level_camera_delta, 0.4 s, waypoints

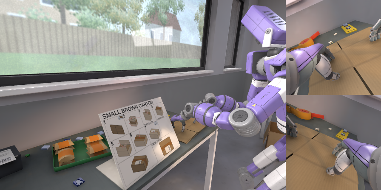R 369 448 1142, -20 97 -15, -77 -6 64, 54, tips 16 13 124, 21 82 125, 4 82 126, -12 82 122. L 244 450 993, 11 97 22, 76 6 -64, 54, tips 14 -13 124, 21 -82 125, 4 -82 125, -12 -82 122. Base. Camera 477, 0 22 98, 100 -2 0

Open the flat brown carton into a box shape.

R518504509500481499501t498499500i500500500m500500499r500500500 L545504491500480500501t500501500r500500500 B500500500
